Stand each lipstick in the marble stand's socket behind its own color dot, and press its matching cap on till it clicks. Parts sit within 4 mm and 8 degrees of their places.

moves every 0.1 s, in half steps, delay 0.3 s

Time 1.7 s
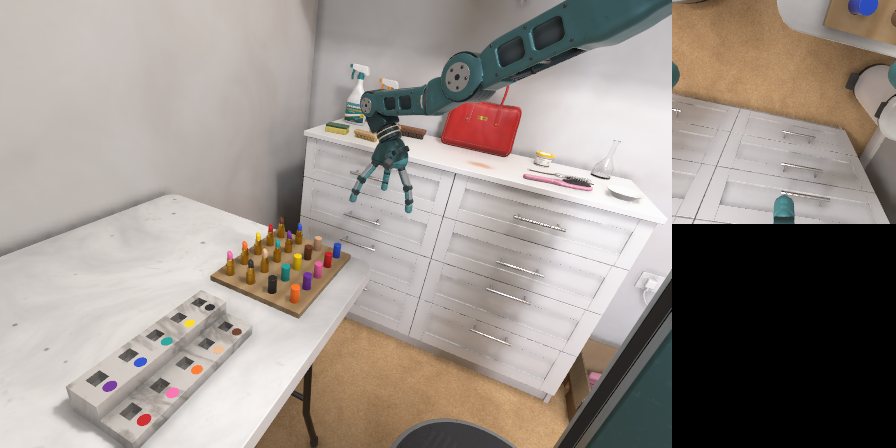C527 R542593477500600500425500567148t500416653i573542653m427542653e566511440

hold
R501500504503504500500t500506500i495497500m505497500
R501498512506510501500t500512500i490494500m510494500
R503498522511520502500t500511500i490494500m510494500
R505496535517528503500t500508500i491495500m509495500
R509494545521538502500t500506500i491495500m509495500
R511488551524546503500t500505500i491495500m509495500
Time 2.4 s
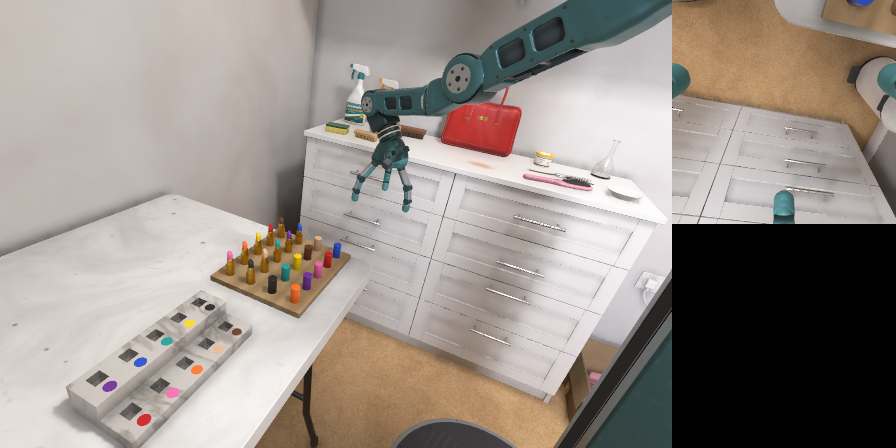C527 R542593478500600503429498570133t500425653i565537653m435537653e567512440

R517486552522550504500t500506500i491495500m509495500
R520484549522552504500t500507500i491495500m509495500
R524484544521552505500t500508500i490494500m510494500
R526482540519554506500t500508500i490494500m510494500
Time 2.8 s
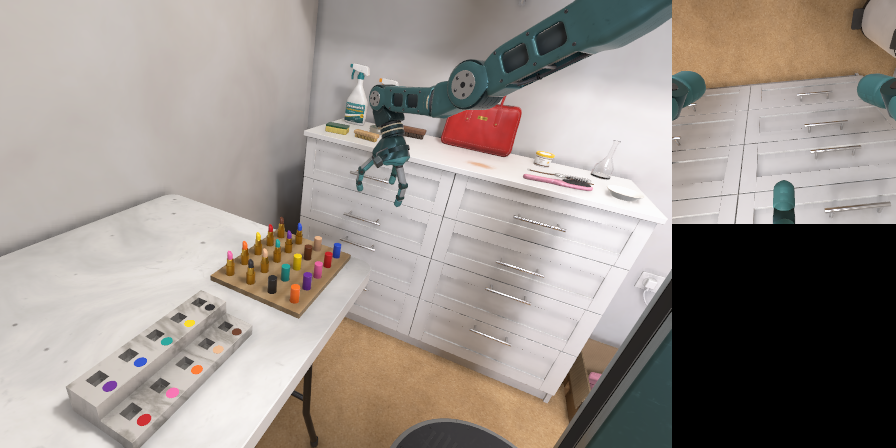C527 R544591489501598519453484587111t500433653i554531653m446531653e571514440

R528480537517554507500t500508500i490494500m510494500
R530478533516554506500t500508500i490494500m510494500
R533478526513554505500t500508500i489494500m511494500
R532478521510554508500t500510500i489494500m511494500
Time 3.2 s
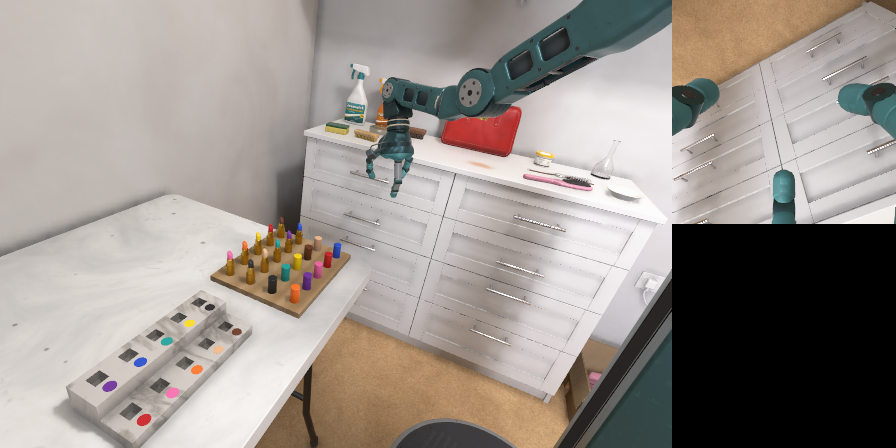C527 R550588498507595531491469595086t500443653i542524653m458524653e576517441

R531476517510554510500t500512500i494496500m506496500
R534476513510556510500t500512500i495497500m505497500
R532476507507556510500t500513500i496498500m504498500
R531476503504556512500t500504499i493496498m507496498
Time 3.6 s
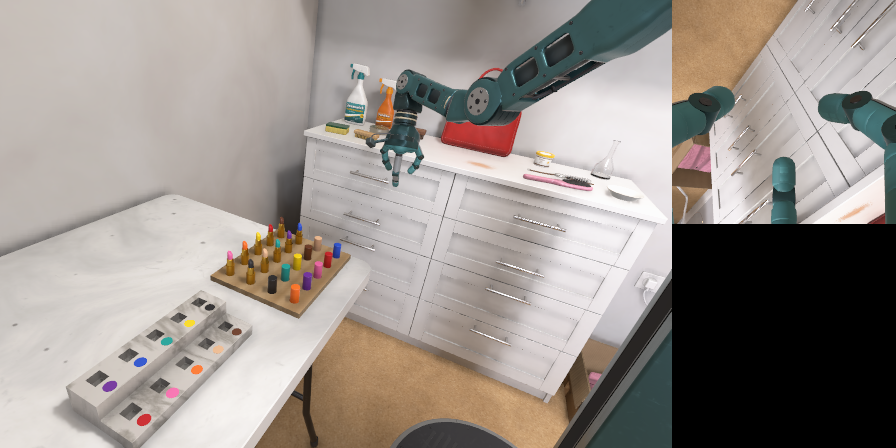C527 R557583504516592535530461587059t500455653i530517653m470517653e581521440

R529476499502556513500t500511496i484491493m516491493
R528476495500554514500t500503499i498499499m502499499
R526474492499554516500t500508498i495497498m505497498
R524474488497554517500t500499502i508505503m492505503
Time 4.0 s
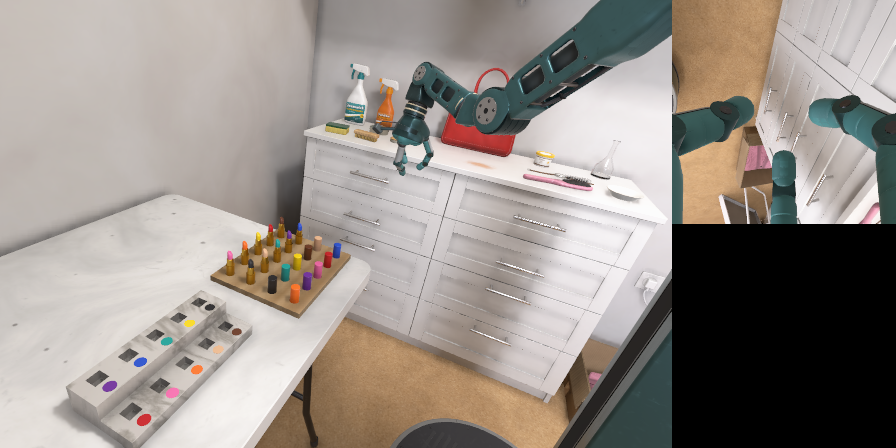C527 R564577505522592531566462565041t500467652i523513652m477513652e587525439

R520474483495554518500
R518472480494552519500
R516472477491552521500
R510470476489552522500
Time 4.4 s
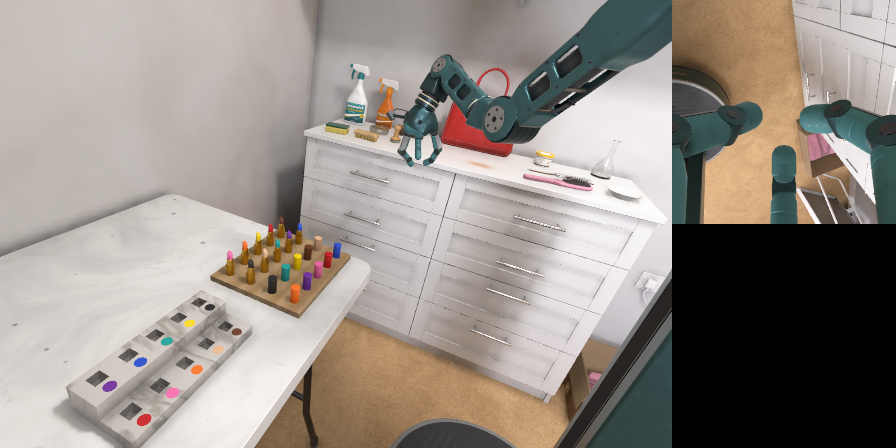C527 R569572503521596520590473533033t500473652i521512651m479512651e592528437

R507470475489546522500
R504470475489540520500
R502478479491530516500
R500484486494522512500
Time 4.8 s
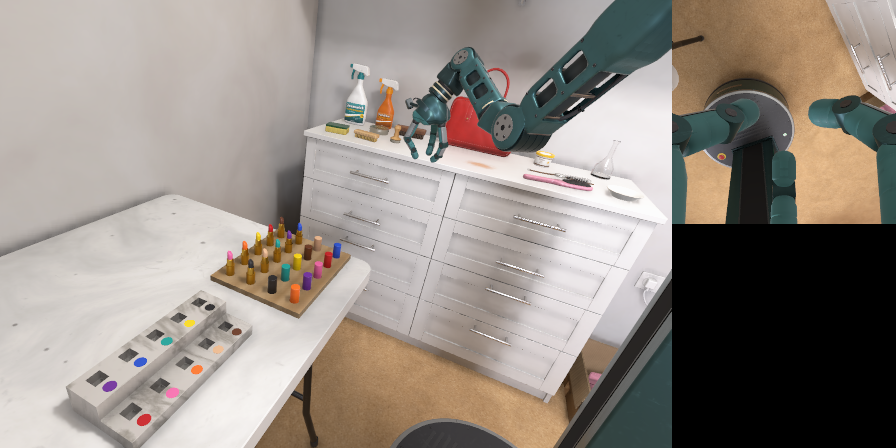C527 R571565498511599507599489497041t500471653i525514652m475514652e597531434

R499490491496512508500
hold
hold
hold
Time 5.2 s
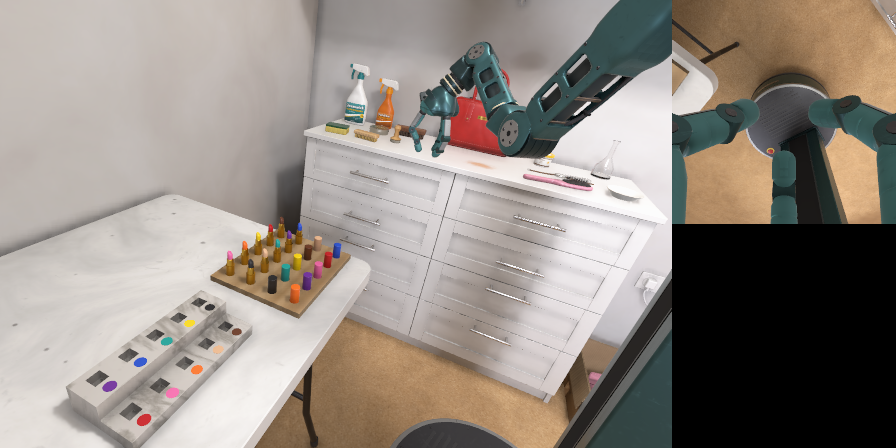C527 R571561493500600500597500477041t500471653i525514652m475514652e600533432

B501500503
B503500511
B507500523
B511500535
R494502502 B514501545
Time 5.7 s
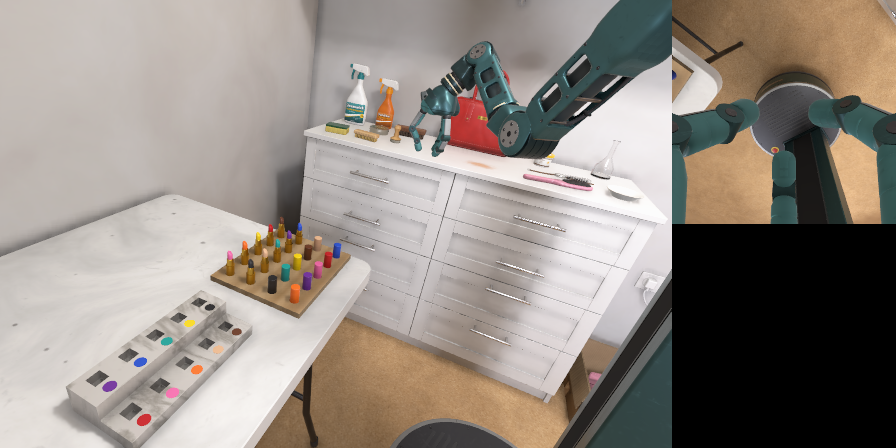C527 R571561493500600500597500477041t500471653i525514652m475514652e600533432

B517501554
B519501561
R499500498 B521501567
B523502573
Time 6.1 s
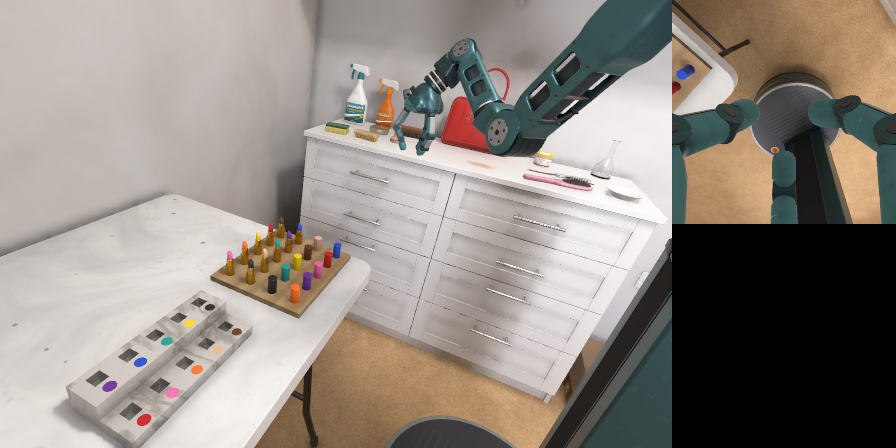C527 R557561490499600500599501486041t500471653i525514652m475514652e591533432

R498500497 B525502578
B525502579
B525502578
B525502578
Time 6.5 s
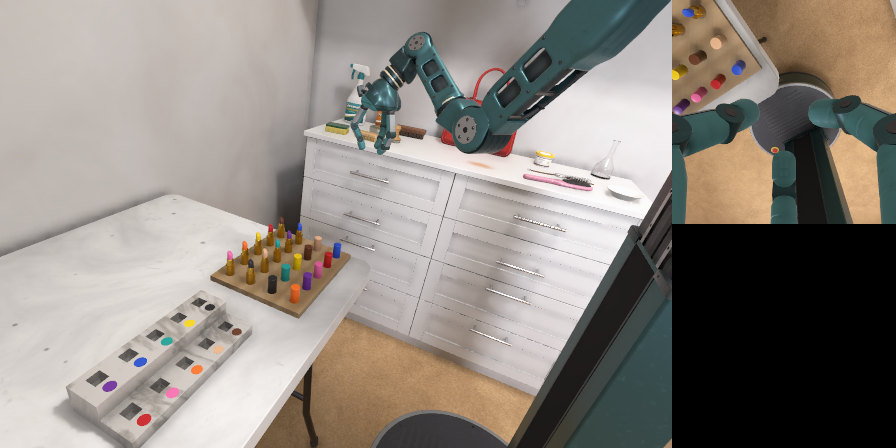C527 R527561480500600500600500506041t500471653i525514652m475514652e572533429

B524502576
B522502571
B520501564
R503498500 B518501557
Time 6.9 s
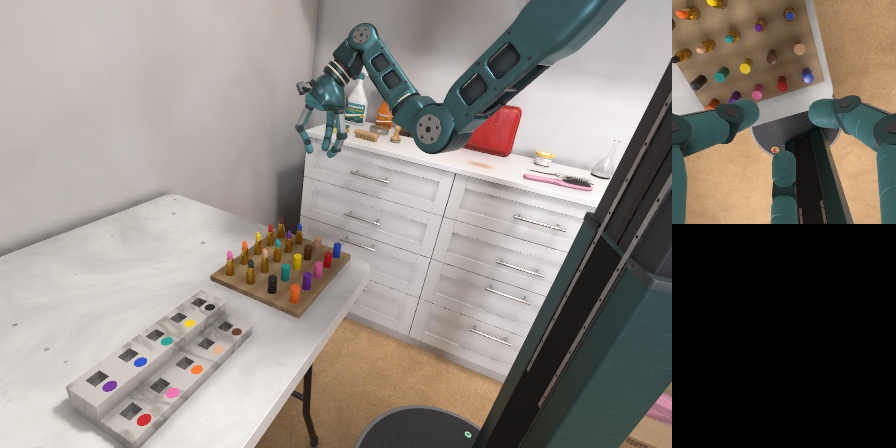C527 R494561459500600500595500530041t500471653i525514652m475514652e551533421

B516501550
B513501541
B509501529
R501500502 B505501518
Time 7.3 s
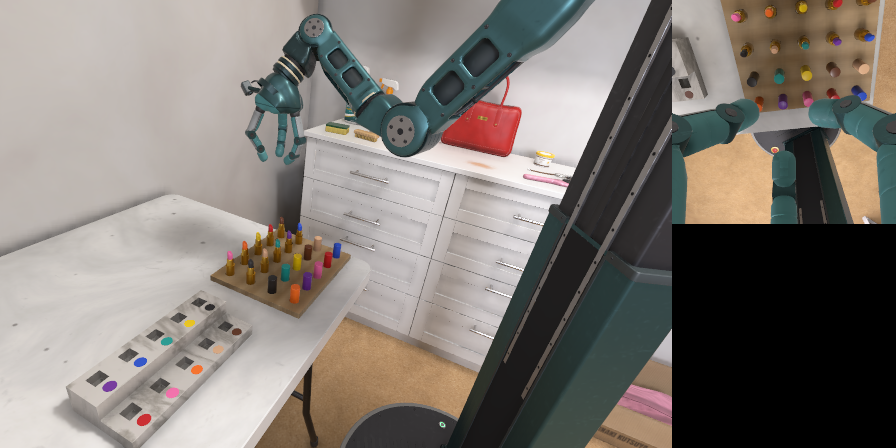C527 R472561437500600500588500548041t500471653i525514652m475514652e535533411

B502500507
R505498504
hold
R501500502
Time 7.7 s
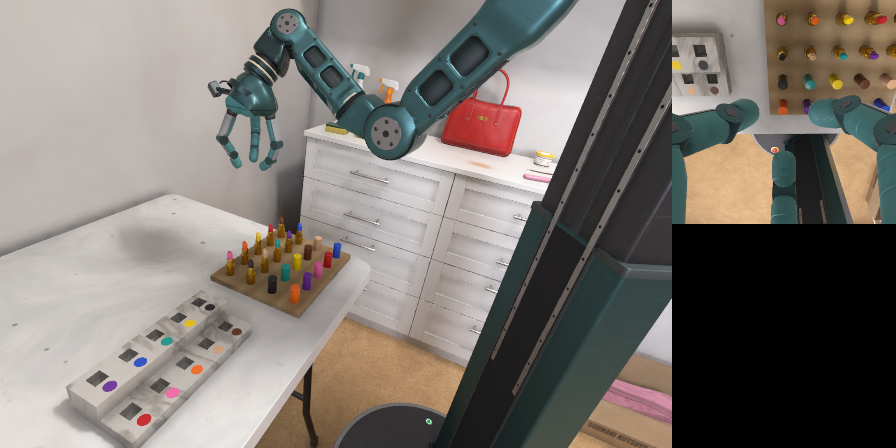C527 R463561425500600500583500556041t500471653i525514652m475514652e528533405

hold
hold
hold
hold
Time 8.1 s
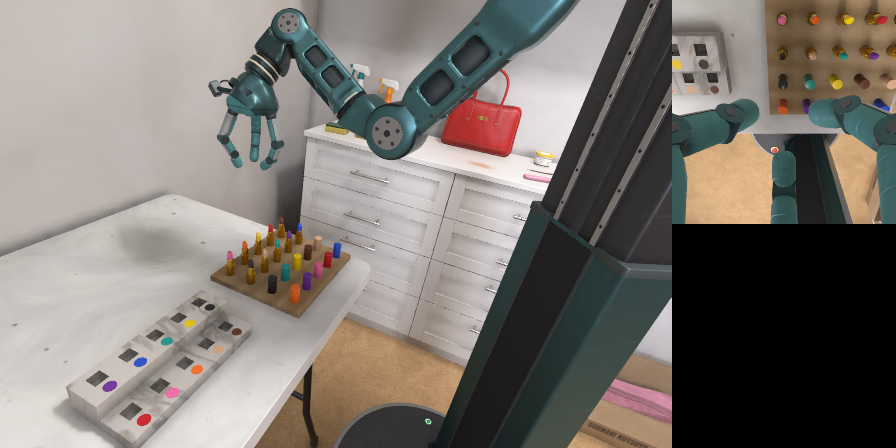C527 R464561426500600500583500556041t500471653i525514652m475514652e529533405

hold
R500502500
R500510500e500510500
R500524500e500524500
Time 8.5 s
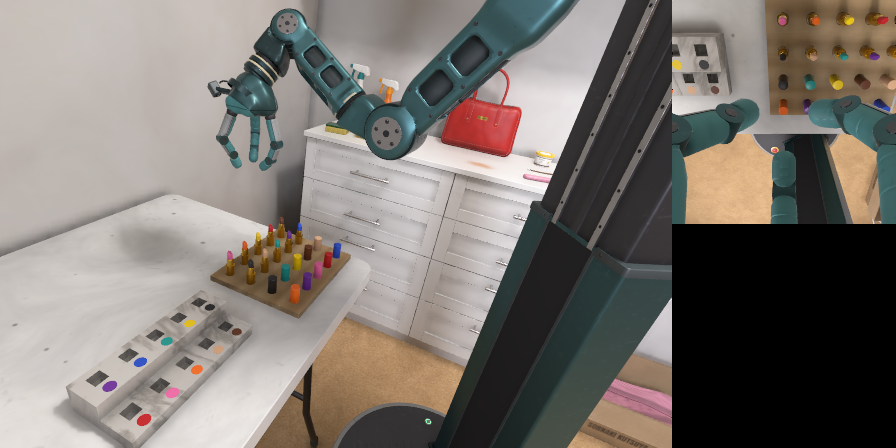C527 R463561426500600500583500556041t500471653i525514652m475514652e528533405

R500534500e500536500
R500542500e500542500
R500552500e503546498
R500552500e503544498
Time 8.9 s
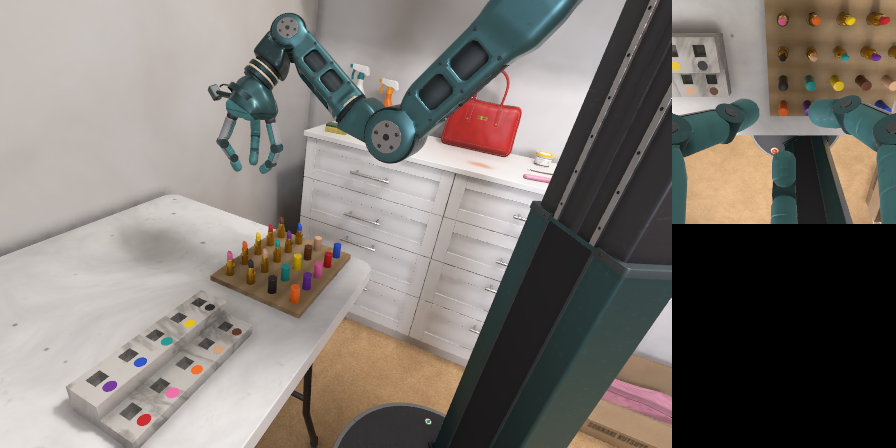C527 R463563426500600500583500556041t500471653i525514652m475514652e529536405

R500544500e502542499
R500540500e500540500
R500538500e500540500
R500538500e500540500
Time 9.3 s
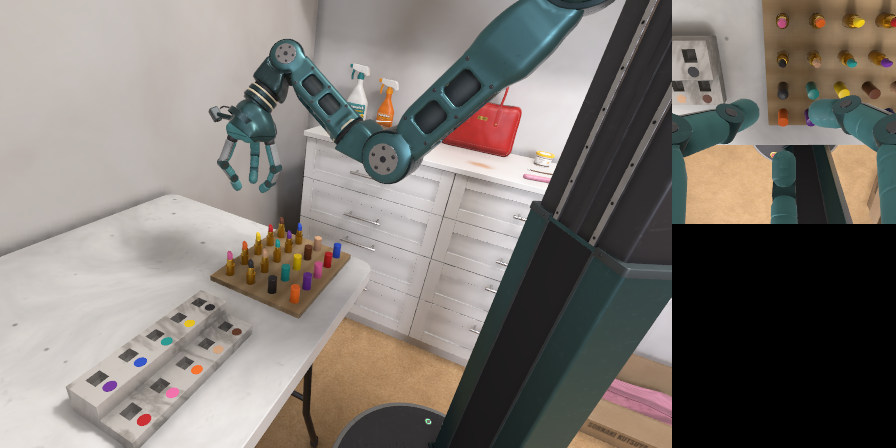C527 R464573426500600500583500556041t500471653i525514652m475514652e529545405

R500540500e500540500
R500538500e500540500
R500540500e500540500
R500540500e500540500
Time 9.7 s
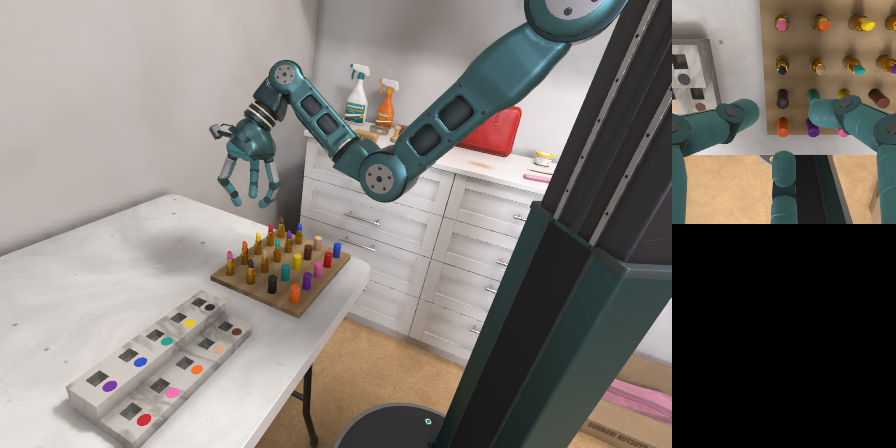C527 R463582426500600500583500556041t500471653i525514652m475514652e529554405

R500540500e500540500
R500538500e500540500
R500538500e500540500
R500538500e500540500
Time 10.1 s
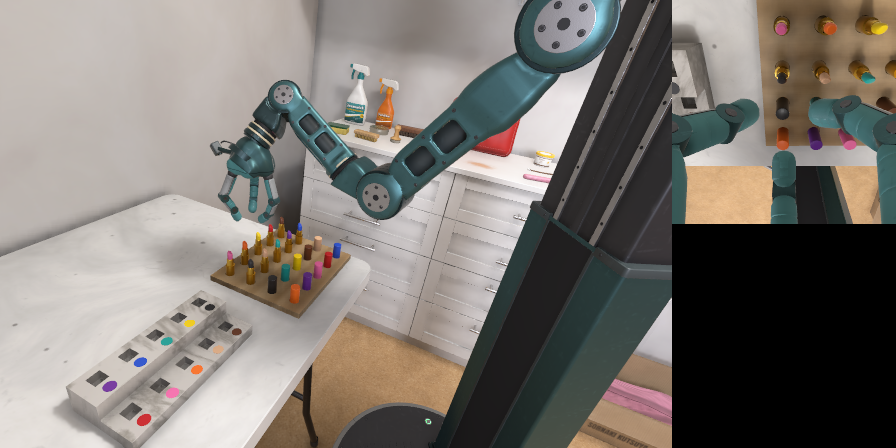C527 R463591426500600500583500556041t500471653i525514652m475514652e529562405

R500538500e500540500
R500536500e498540501
R500528500e495538503
R500516500e497524502
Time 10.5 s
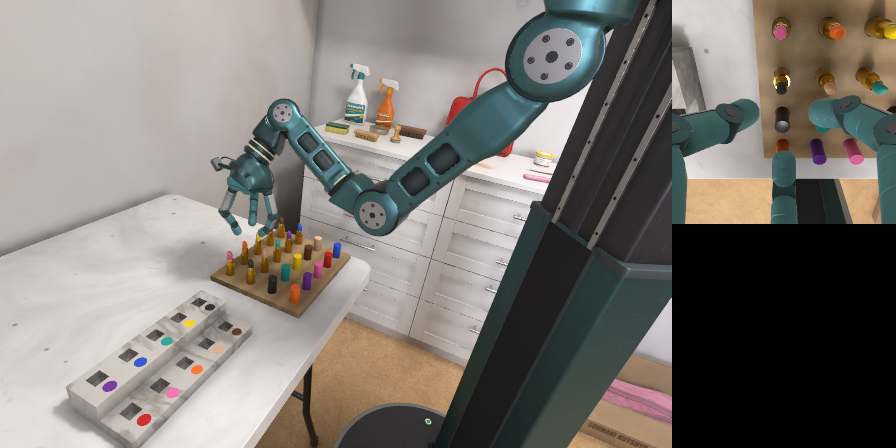C527 R464600426500600500583500556041t500471653i525514652m475514652e529571405

hold
hold
hold
hold
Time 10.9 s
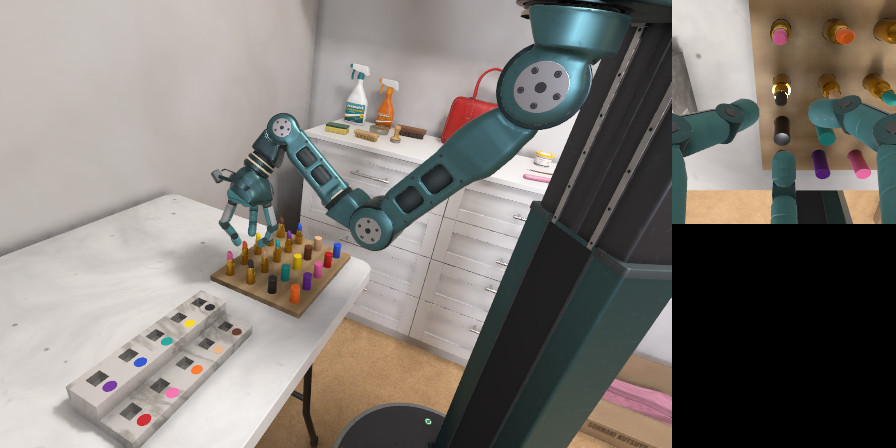C527 R463606426500600500583500556041t500471653i525514652m475514652e528578405

hold
R500514497
R504524495
R505532494
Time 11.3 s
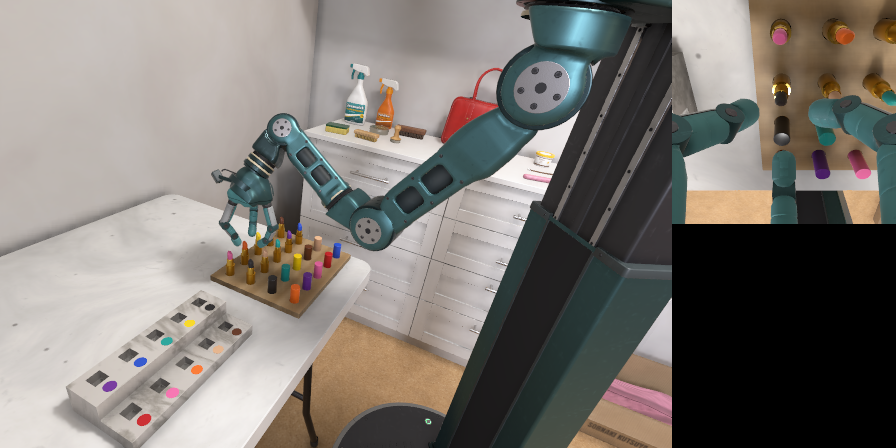C527 R464606426500600500583500556041t500471653i525514652m475514652e528578405

R503532493
R502528496
R500518497500498500500
hold
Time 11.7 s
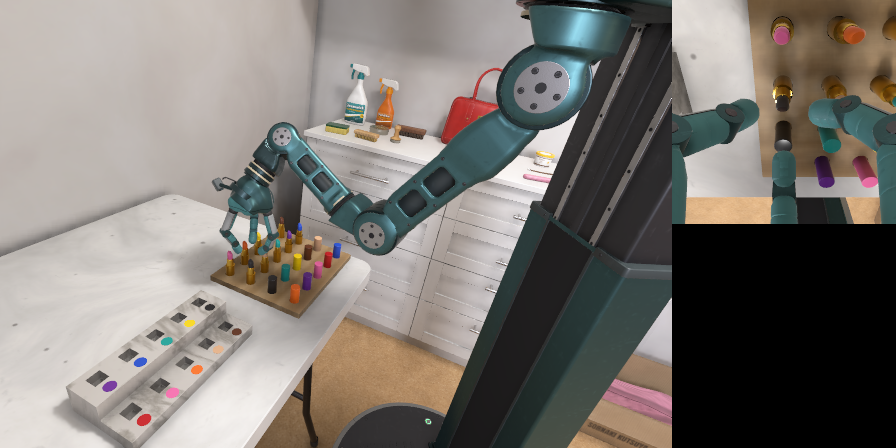C527 R464611425500600500583500556041t500471653i525514652m475514652e530580404

hold
R500500500
hold
R500504500t500503500i499499501m501499501
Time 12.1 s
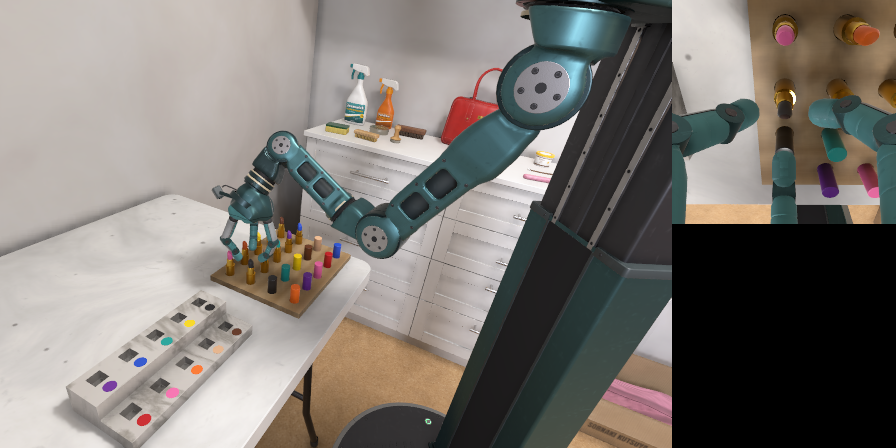C527 R464614424500600500582500557041t500471653i525514652m475514652e532581403

R500518500t500505500i497498501m503498501
R501534502t500505500i496498500m504498500
R501542502t500505500i495497500m505497500
R500540500t500505500i495497500m505497500
R500530500t500505500i495497500m505497500
R500520500t500505500i495497500m505497500
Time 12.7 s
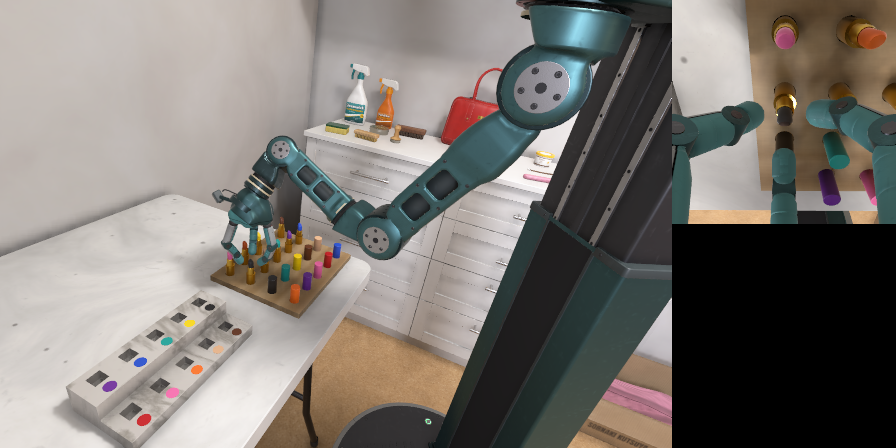C527 R464617424500600500582500557036t500475653i523513653m477513653e533581402

Rt500505500i495497500m505497500
Rt500505500i495497500m505497500
R502500499t500505500i495497500m505497500
Rt500505500i495497500m505497500
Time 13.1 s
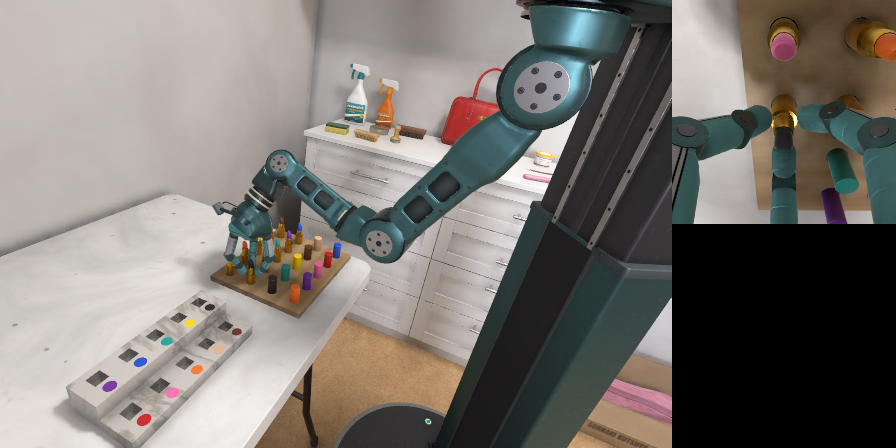C527 R464625424500600500582500557021t500482653i517510653m483510653e534582402

Rt500503498i495497497m505497497
R500502500t500508495i489494493m511494493
Rt500513493i484491489m517490489
R500498500t500513493i483490489m517490489
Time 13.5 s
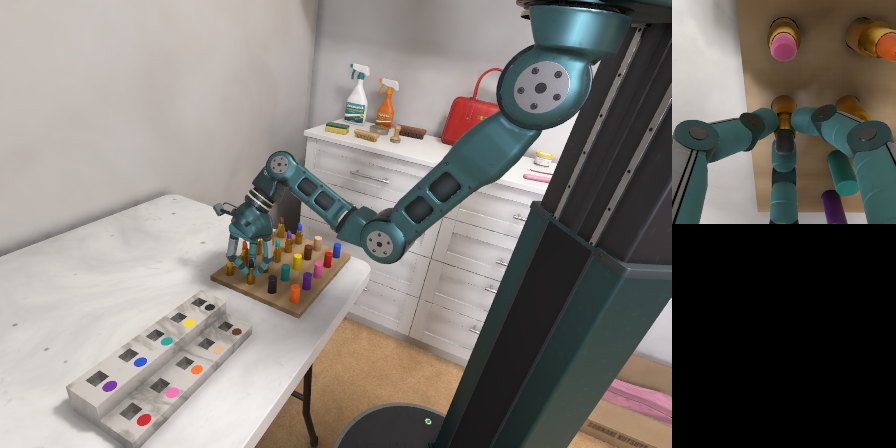C527 R464625424500600500582500557012t500486653i513507654m487508654e534582402

R499482498i484491490
R495466493
R482454471
R469450446500502500500
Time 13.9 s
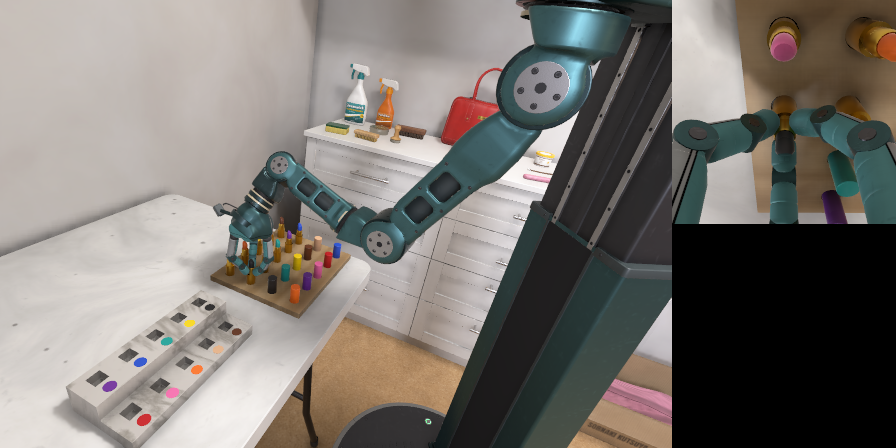C527 R465625424500600500582500557010t500487652i512507652m488507653e534583402

R458452427
R453460416502504499500
R451466412
R451470417500502500500
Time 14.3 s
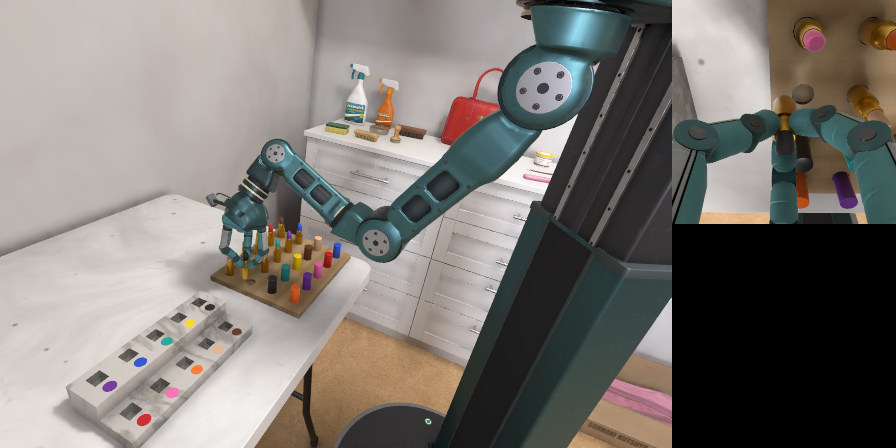C527 R461616418500600500582500557010t500487652i512507652m488507653e531581400

R458482427498502501500
R465494439
R478508462
R490514482
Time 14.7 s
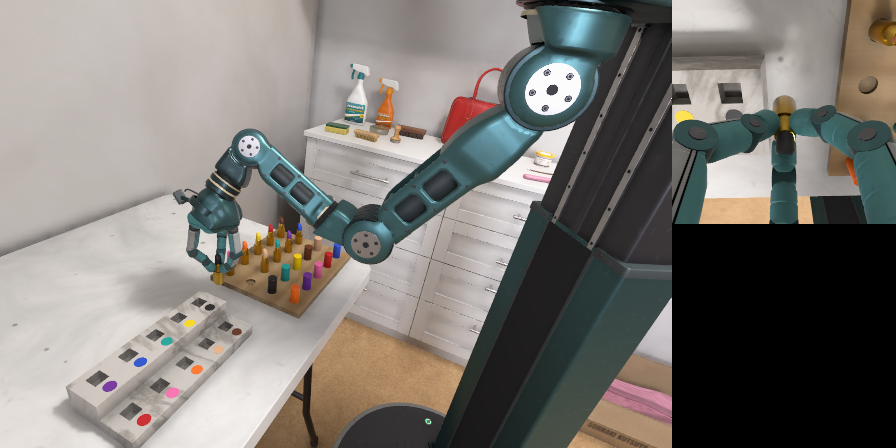C527 R451609400500600501584499555010t500487652i512507652m488507653e523578393

R499512496
hold
R500502500
hold
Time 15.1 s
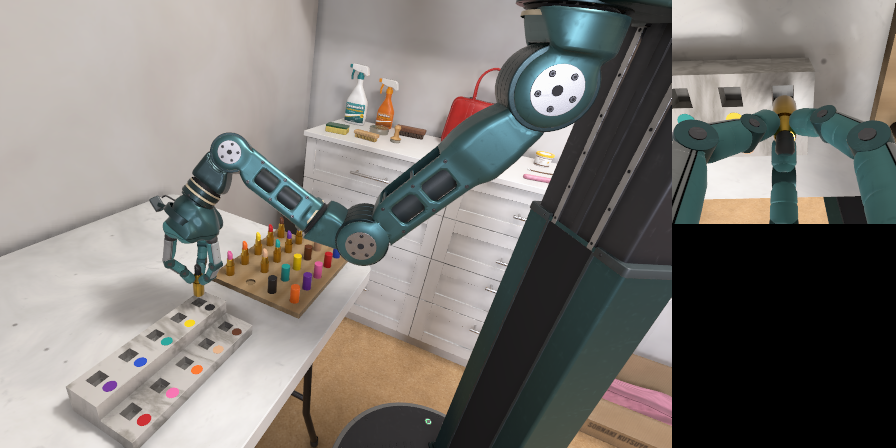C527 R445609391500600500584500554010t500487652i512507652m488507653e520577389

hold
R500504500
R500508500
R500512500
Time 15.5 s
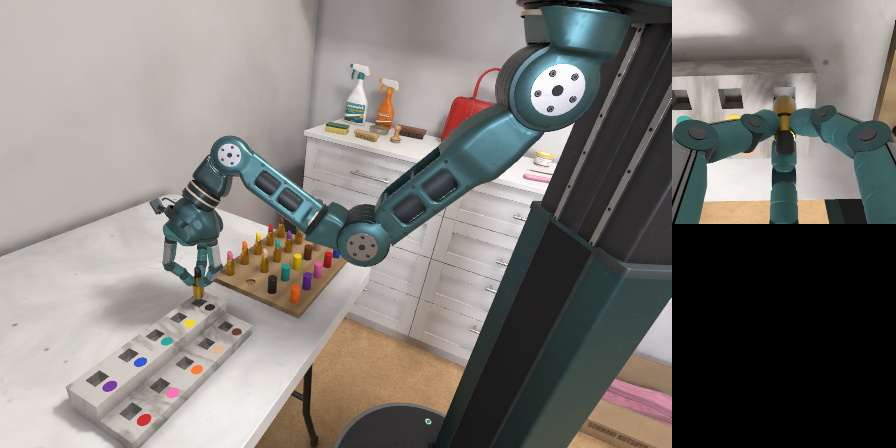C527 R446610391500600500584500554010t500487652i512507652m488507653e521577389

R500512500
R500510500
R499510498
R500512500
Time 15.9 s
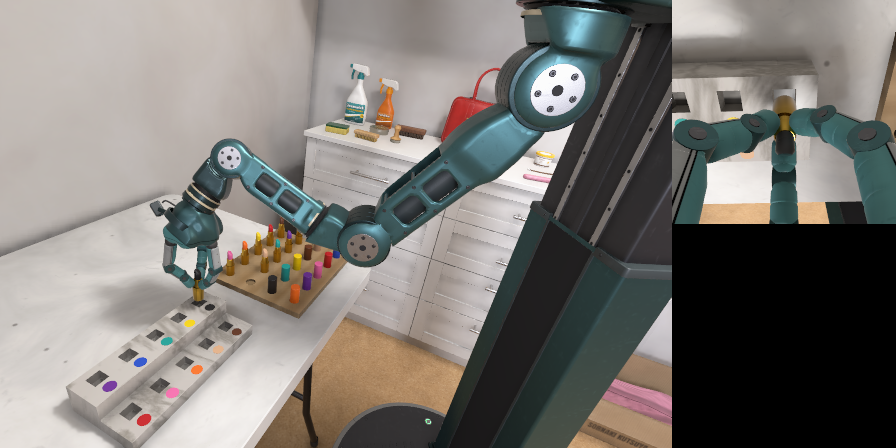C527 R445612391500600500584500554010t500487652i512507652m488507653e521577389

R500512500
R500512500
R500512500
R500512500
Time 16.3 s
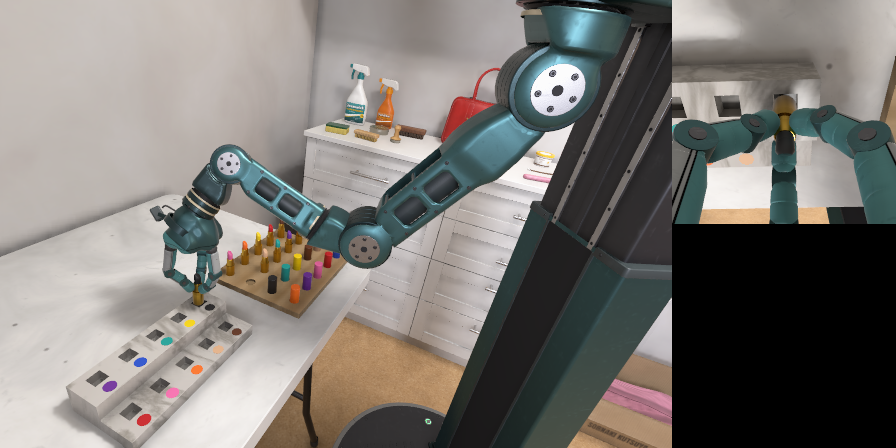C527 R445614391500600500584500554010t500487652i512507652m488507653e522578389

R500510500
R500508500
hold
R500502500
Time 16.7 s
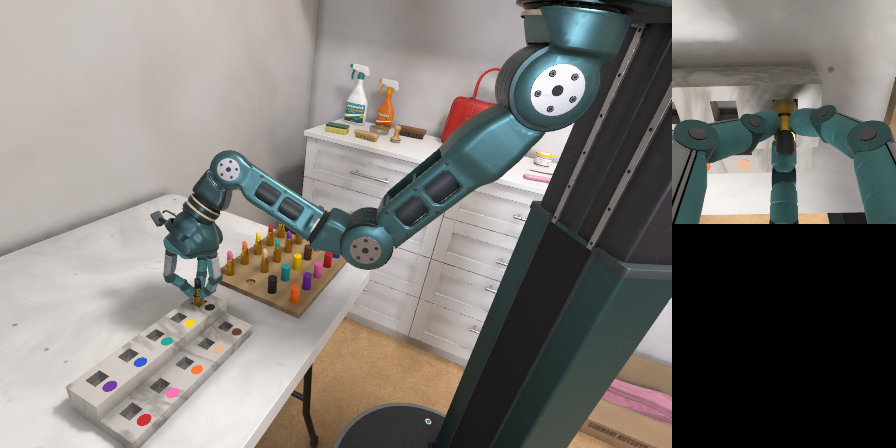C527 R445617391500600500584500554010t500487652i512507652m488507653e522578389

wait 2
R500502500t500508496i489494494m511493494
Rt500502499i497499499m503498499
Rt500499500i501500500m499500500
Rt500499500i501501500m499501500
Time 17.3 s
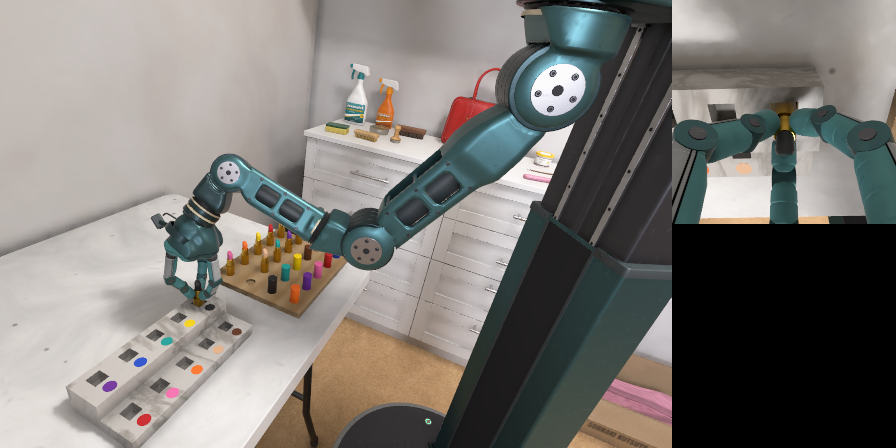C527 R445618391500600500584500554010t500487652i512507652m488507652e523578389

Rt500498500i501501500m499501500
R500498500t500498500i502501500m498501500
R500490500t500493500i506503500m494503500
R500480503t500488500i510506500m490506500
R502472513t500489500i510506500m490506500
